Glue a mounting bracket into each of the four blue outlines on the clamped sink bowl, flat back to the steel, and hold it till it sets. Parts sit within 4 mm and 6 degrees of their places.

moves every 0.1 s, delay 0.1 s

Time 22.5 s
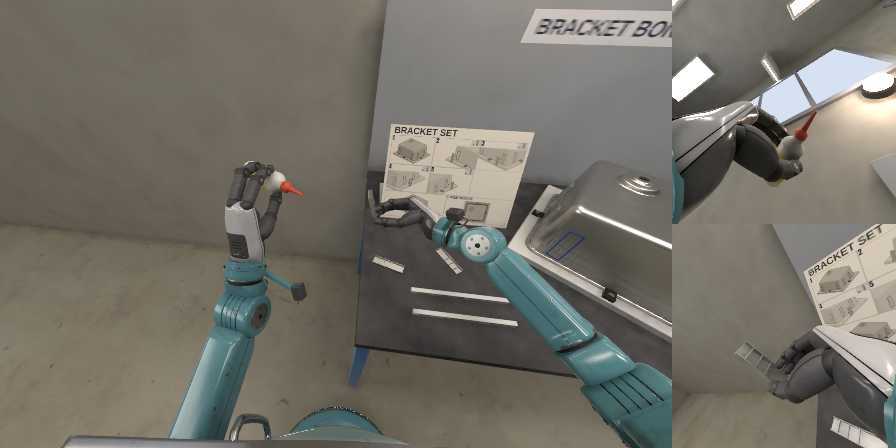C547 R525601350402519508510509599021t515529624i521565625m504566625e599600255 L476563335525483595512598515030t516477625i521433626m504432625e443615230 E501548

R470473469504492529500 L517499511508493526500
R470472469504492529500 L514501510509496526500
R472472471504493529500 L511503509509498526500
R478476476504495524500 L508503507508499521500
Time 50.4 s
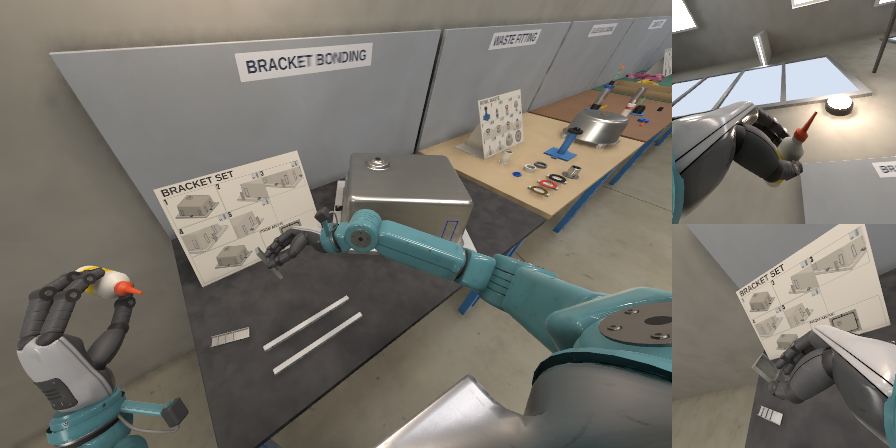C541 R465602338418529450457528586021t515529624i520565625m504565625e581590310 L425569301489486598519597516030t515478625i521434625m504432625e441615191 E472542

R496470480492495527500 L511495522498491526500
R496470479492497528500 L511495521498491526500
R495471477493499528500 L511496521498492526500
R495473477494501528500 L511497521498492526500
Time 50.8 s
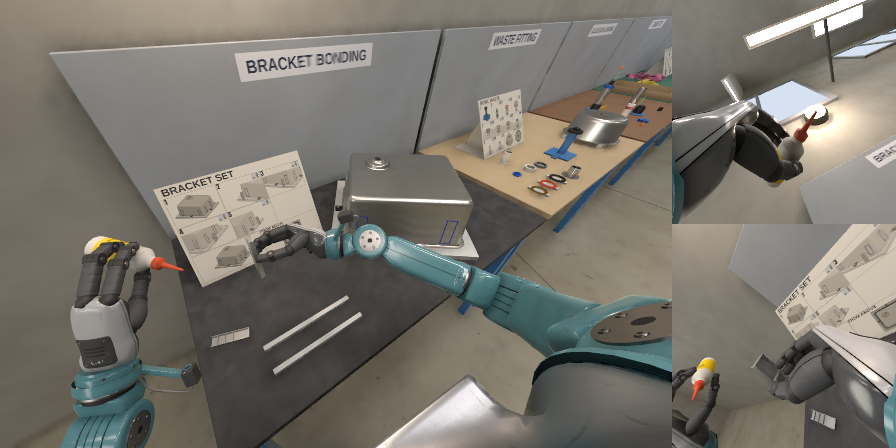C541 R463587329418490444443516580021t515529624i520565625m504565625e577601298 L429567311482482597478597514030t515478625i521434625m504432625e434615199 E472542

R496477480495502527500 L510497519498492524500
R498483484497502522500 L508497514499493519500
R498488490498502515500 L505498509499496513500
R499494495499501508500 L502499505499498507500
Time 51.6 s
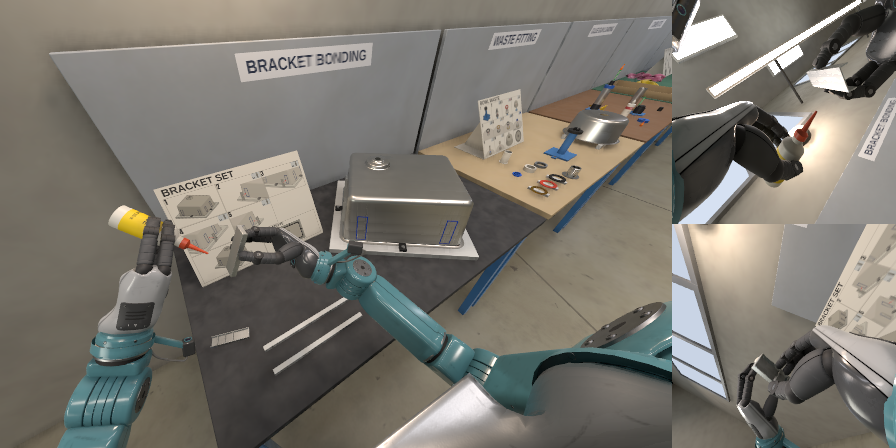C541 R462576321427455448443498582021t515529624i520565625m504565625e563613278 L433565319477477595444583507030t515478625i521434625m504432625e428614205 E472542

L518511494
L519511495
L513508498
L508506500
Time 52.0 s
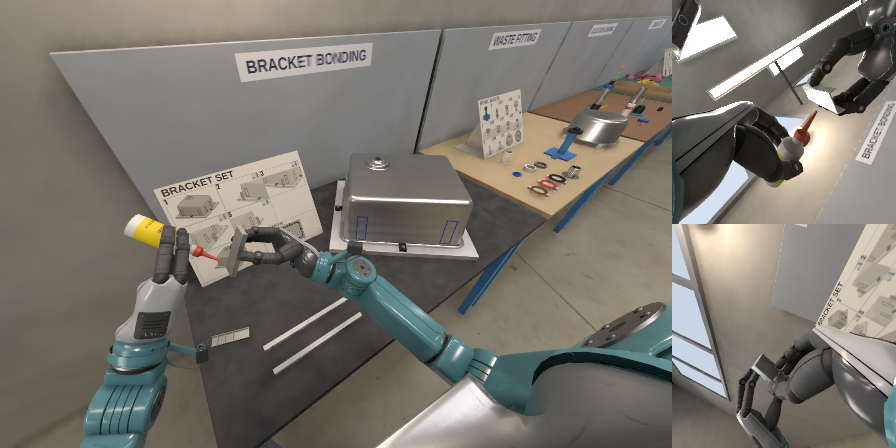C541 R462576321427455448443498582021t515529624i520565625m504565625e563613278 L439569317477477595444583507030t515478625i521434625m504432625e433615203 E472542

L505503500
L505496501
L506489503
Rt501511497m500495497 L506485504
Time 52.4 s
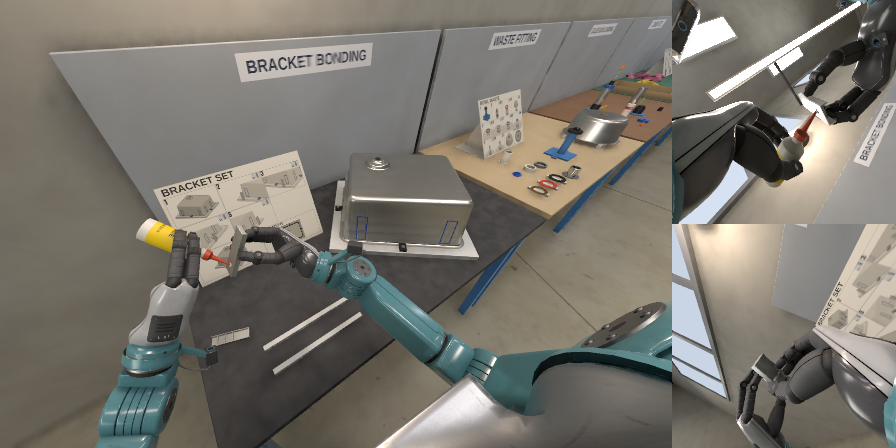C541 R462576321427455448443498582021t515529624i520565625m504565625e563613278 L442569317477477595444583507030t515478625i521434625m504432625e435615204 E472542

L506485504
L506485504
L506486504
L506485504
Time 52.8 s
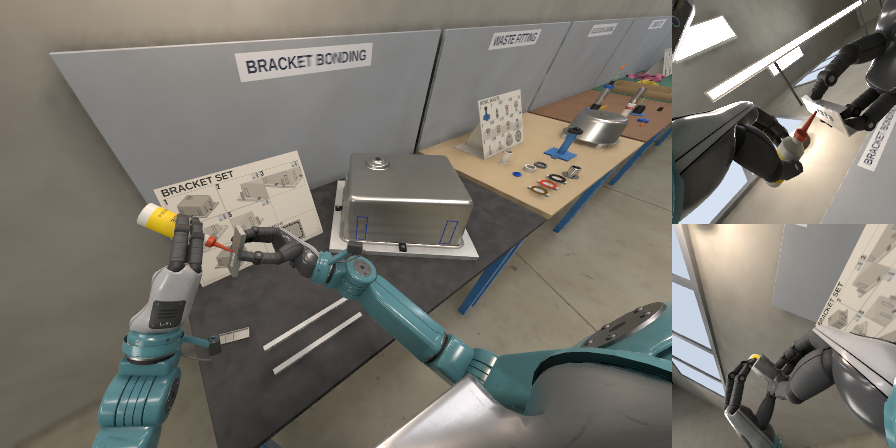C541 R462576321427455448443498582021t515528624i520564625m504565624e563613278 L445563319477477595444583507030t515478625i521434625m504432625e435615208 E472542

L505486504
L500489503
L493493501
L485497500
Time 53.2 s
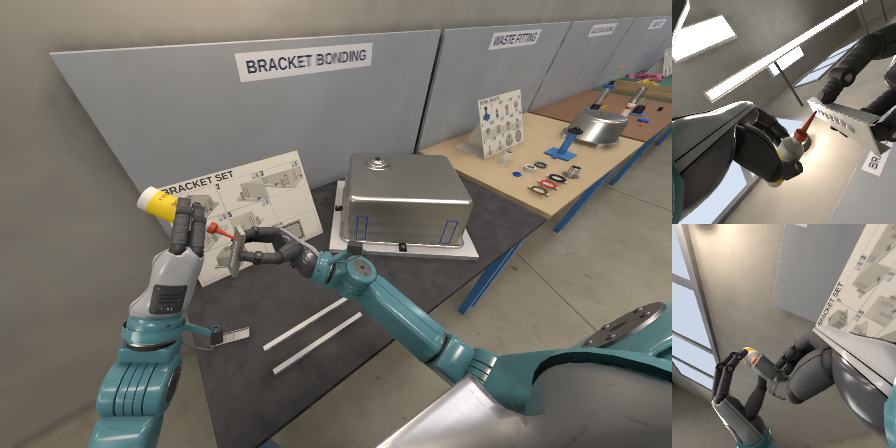C541 R462576321427455448443498582021t515528624i520564625m504565624e563613278 L446557321477477595444583507030t515478625i521434625m504432625e434615211 E472542

L479500498
L478504497
L481507496
L489506498
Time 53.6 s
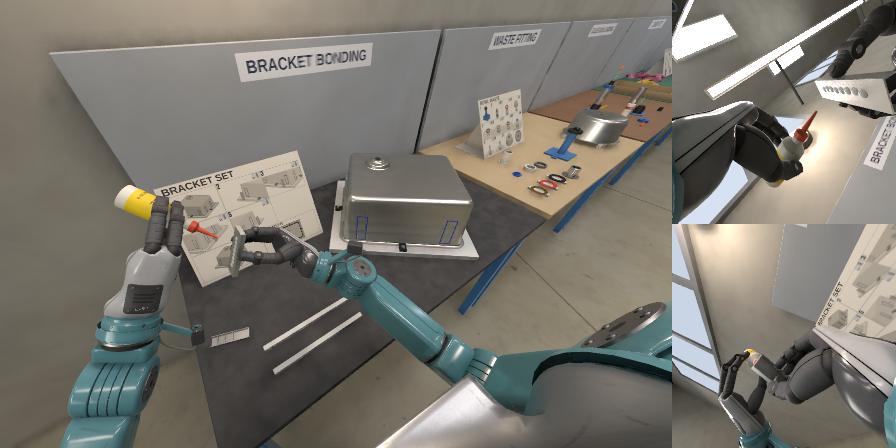C541 R462576321427455448443498582021t515528624i520564625m504565624e563613278 L437558320477477595444583507030t515478625i521434625m504433625e428614208 E472542

hold
hold
hold
R507505507497505497500 L495504491501503494500
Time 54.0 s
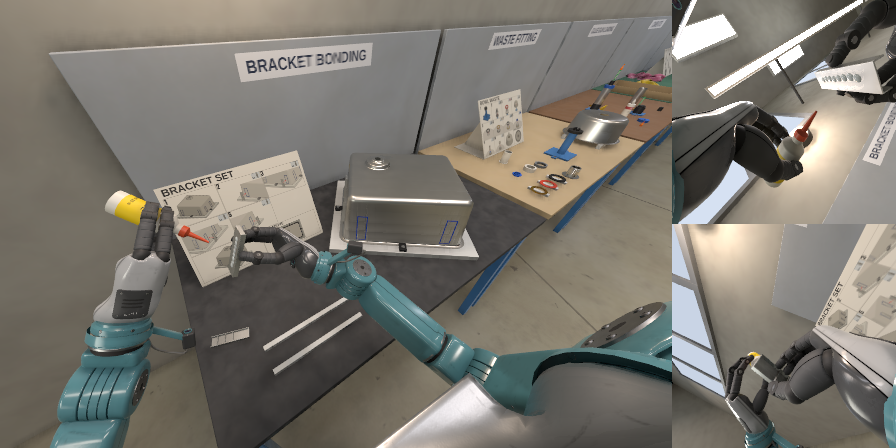C541 R462576321427455448443498582021t515528624i520564625m504565624e563613278 L435559319477477595444583507030t515478625i521434625m504433625e428614208 E472542

R514510514494511493500 L490509482502506487500
R522515520493517490500 L487513475502509482500
R526519524493521489500 L485515470503512478500
R525518523494521490500 L484516469504513476500
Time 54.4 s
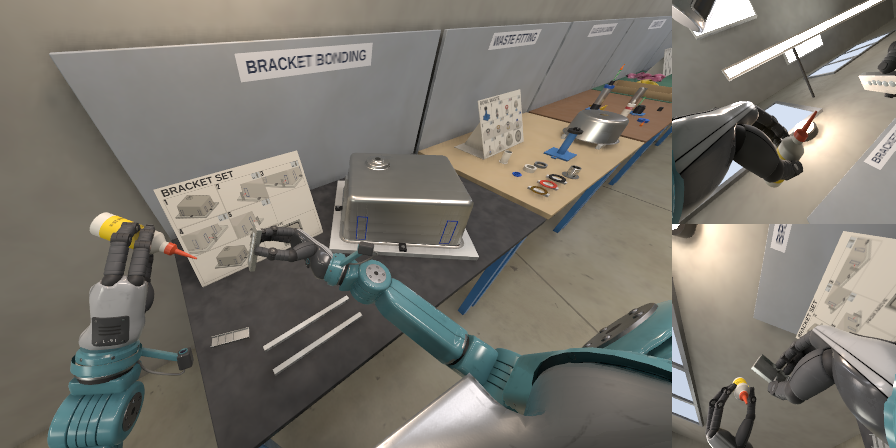C541 R470582330412462471464513592021t515528624i520564625m504565624e577610279 L430564309485479597468594515030t515478625i521434625m504433625e430614198 E472542

R522515520495520491500 L484515470504513475500
R524516521496522491500e537465536 L486512473504512475500
R527521525496525490500e521480516 L488510476503512475500
R526523523497527490500e508494502 L489508478502511474500
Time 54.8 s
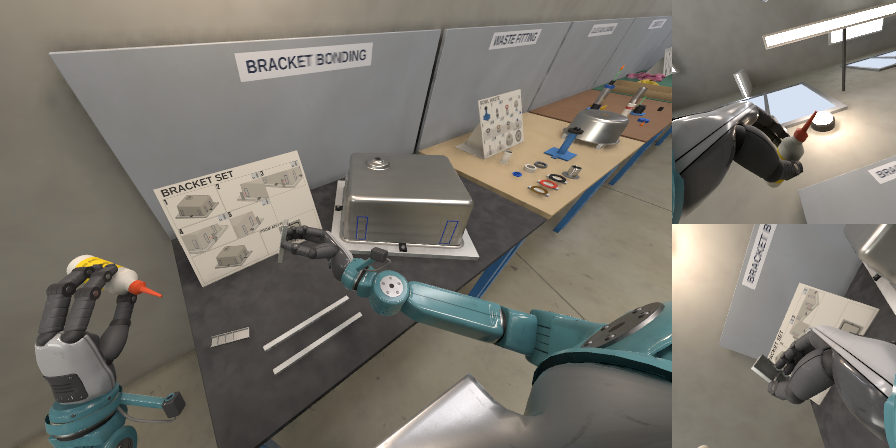C541 R480590340403474504498523597021t515528624i520564625m504564624e593597291 L425570297495478597508597522030t515478625i521434625m504433625e433613186 E472542

R525522523498527490500e499503496 L489506480500510474500
R524522522498527490500 L490505483499509474500
R524523522498528491500 L491504485499509474500
R523524521498529492500t500512497i500492497m501496499 L492502486499508473500
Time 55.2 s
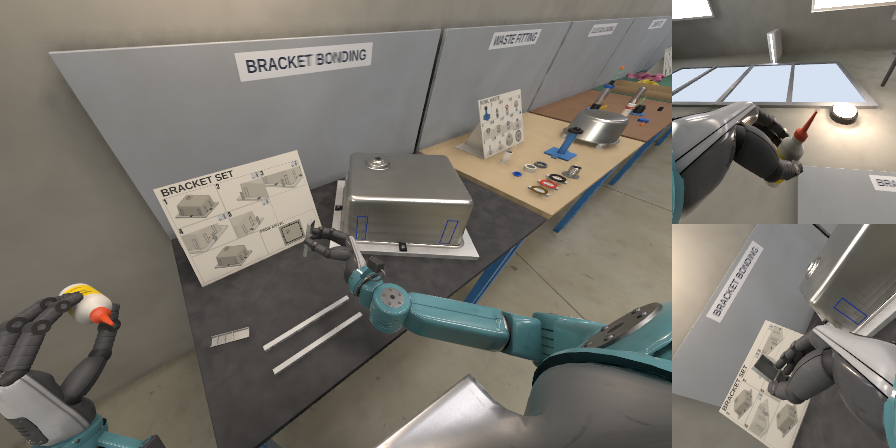C541 R491600351410488542539522589021t515528624i520564625m504564624e591600288 L420572290501480598548586517030t515478625i521434625m504433625e439612178 E472542

R522523521498528492500 L492501488498506474500
R522524521499528492500 L494500491498505478500
R522525521499529492500 L496499494498503484500
R521525520499529492500 L498500497499501491500t499491498i499504499
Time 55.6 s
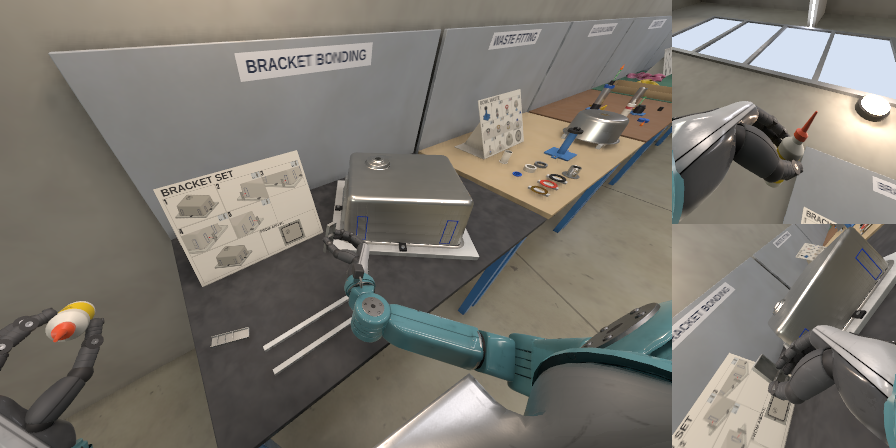C541 R502611361434499575574517565021t514528624i521564625m505565624e580608282 L418572286503482598574566510030t515478625i521434625m504433625e450611174 E472542

R521525520499528492500e460512497
R520527520499528492500e459508502
R520527519499528493500e456505505
R521527519499528493500e453502508
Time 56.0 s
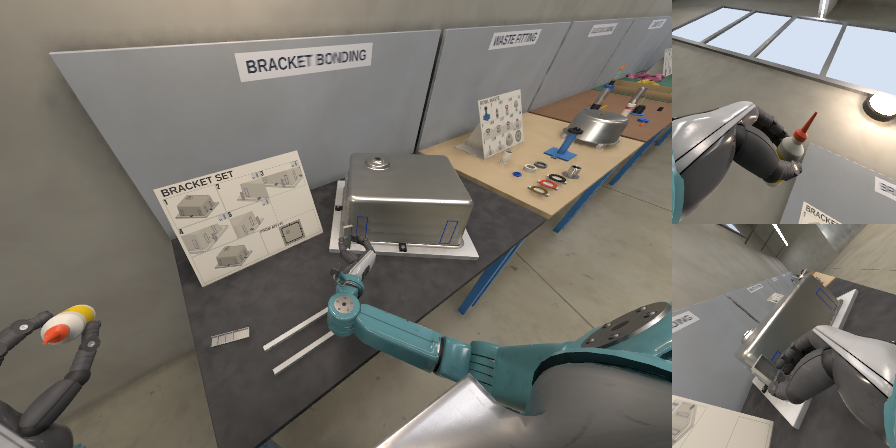C541 R513622371471505595595507529021t514528624i521564625m505565624e563612283 L418573285502482598576564510030t514478624i520434625m504432625e451611174 E472542

R520527518499527492500e452497513
R516523514498522494500t502512497i500493498e459494515
R511516509499516496500
R507508505499509498500 L500499500
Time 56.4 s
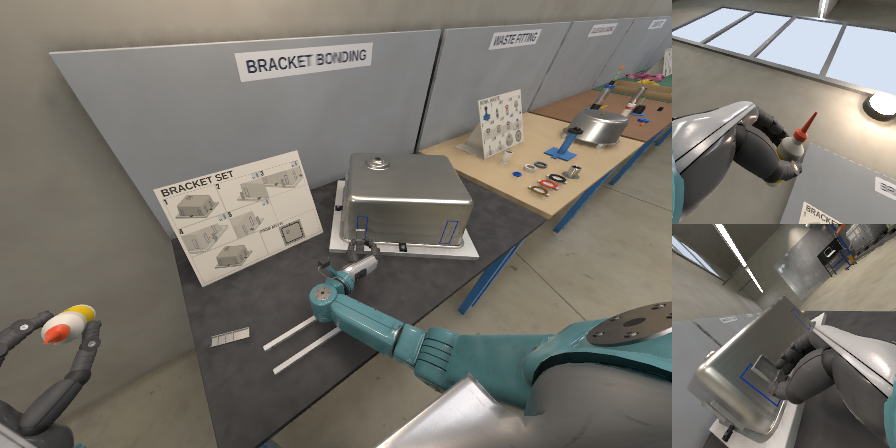C541 R521632377504507600600499496021t514528624i521564625m505565624e546610288 L418573285502482598576564510030t514478624i520434625m504432625e451611173 E472542

R502503501499503499500 Lt501491499
R500501500
hold
R500500502
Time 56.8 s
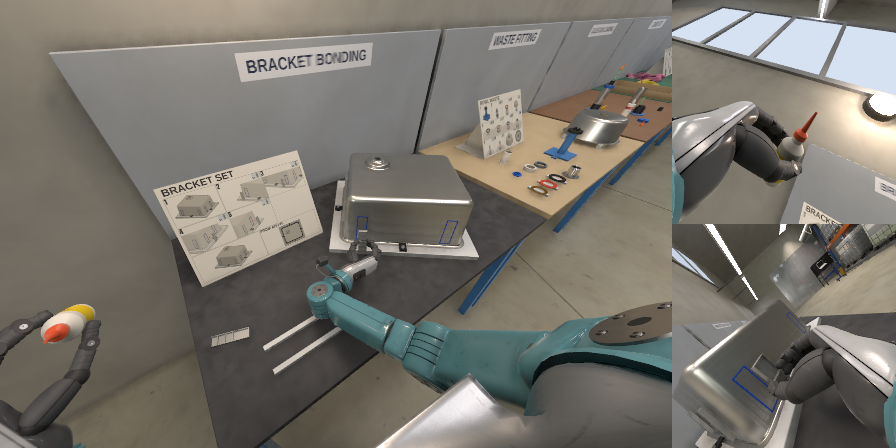C541 R522633377506507600600498494021t515528624i521564625m505565624e544610289 L418572285502482598576564510030t514478625i520434625m504432625e451611174 E472542

R500500508500500501500
R500501515500500502500
R500501519500500503500
R500501519
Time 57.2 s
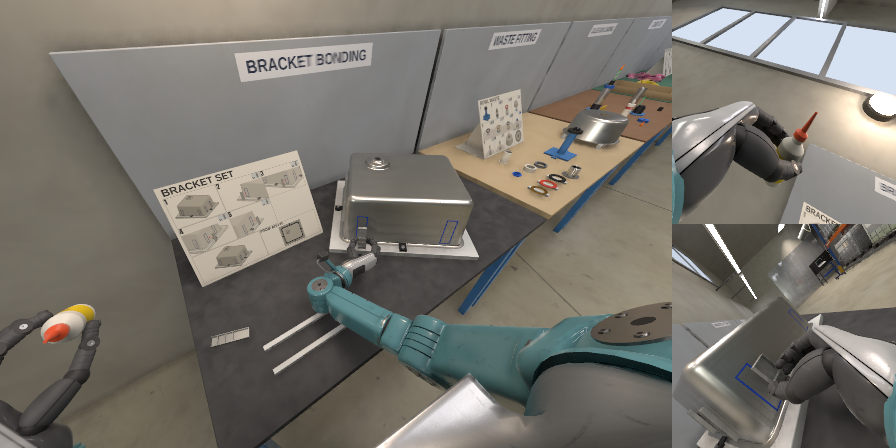C541 R522633383506507600600500494021t515528624i521564625m505565624e541607292 L418572285502482598576564510030t514478625i520434625m504432625e451611174 E472542

R500501517500500501500
R500501516500500501500
R500501513t503512497m499495499
R500500509
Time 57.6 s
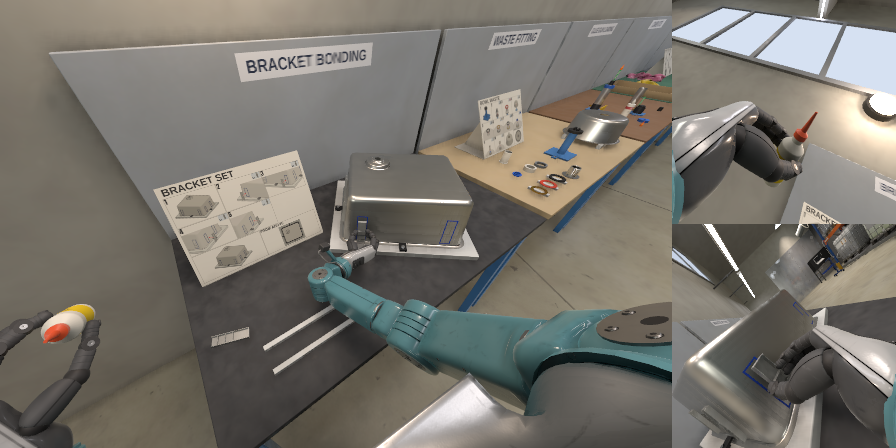C541 R522633390506507600600501494021t515528624i521564625m504565624e537604297 L418572285502482598576564510030t514478625i520434625m504432625e451611174 E472542

R501500504
hold
hold
hold
R500500501500500499500
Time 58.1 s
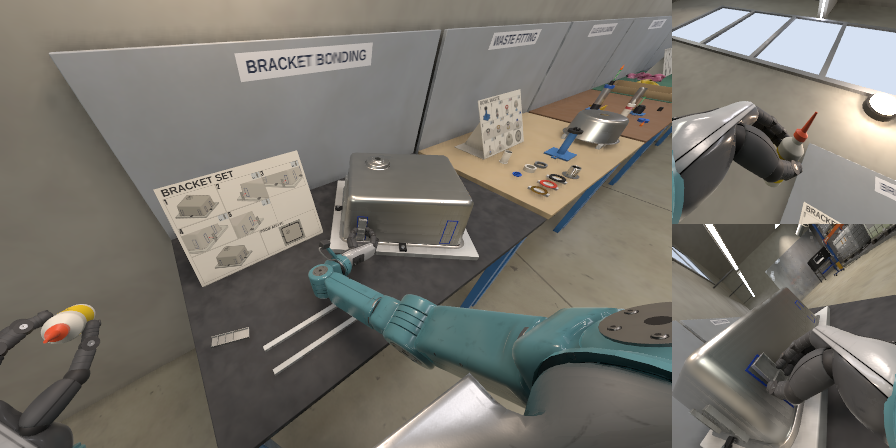C541 R522633391506507600600502494021t516528624i521564625m503564625e536603298 L418572285502482598576564510030t514478625i520434625m504432625e451611174 E472542

R500501503500499496500t500513497m501497499
R500500503500499495500
hold
R500500501500500499500
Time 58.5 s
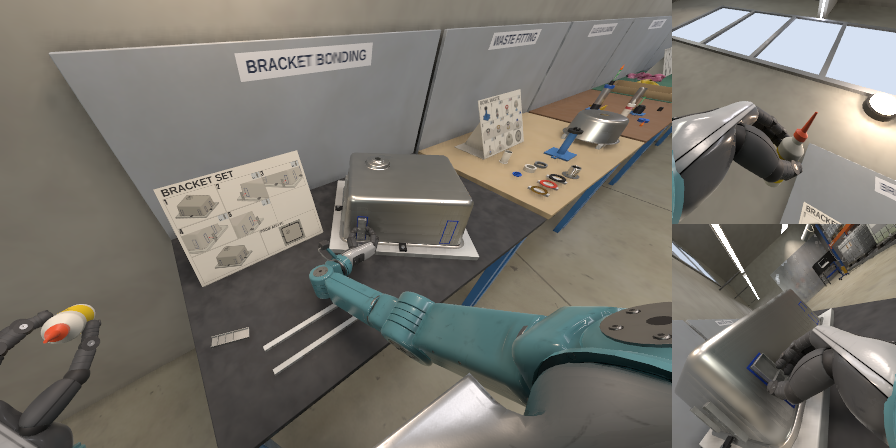C541 R522633392506507600600496494021t516528624i521564625m504564625e535602299 L418572285502482598576564510030t514478625i520434625m504432625e451611174 E472542

hold
R500500502
R500500502499500500500
R500499501497500500500
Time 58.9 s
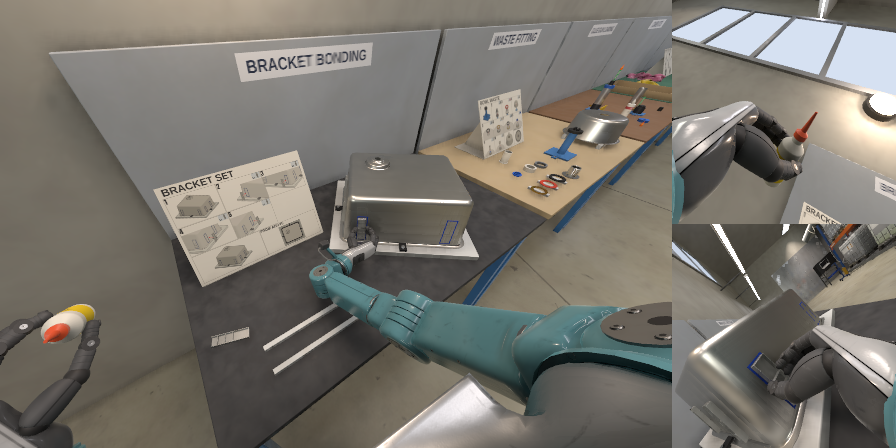C541 R522634393506507600600496495021t515528624i521564625m504564625e535602300 L418572285502482598576564510030t514478625i520434625m504432625e451611174 E472542

R501499501497500500500 Lt502491498
R501500501498500500500
hold
hold
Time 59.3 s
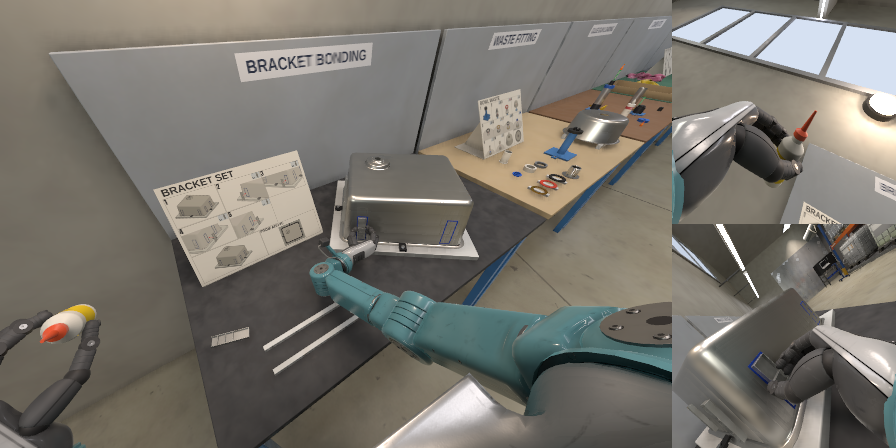C541 R522634393506511599600496495021t516528624i521564625m504564625e536602299 L418572285502482598576564510030t516478624i520433625m504432625e451611174 E472542

hold
R500500501
R500500502
hold
R500500502t500512497m500495498
hold
Lt500491498
R500500503
hold
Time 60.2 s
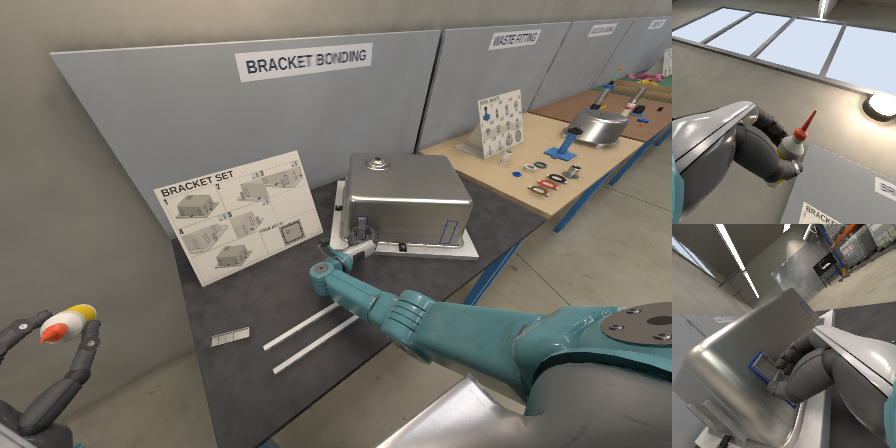C541 R522634393506511599600496495021t515528624i521564625m504564625e536602300 L418572285502482598576564510030t516478624i520433625m504432625e451611174 E472542

hold
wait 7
Lt499491499
hold
hold
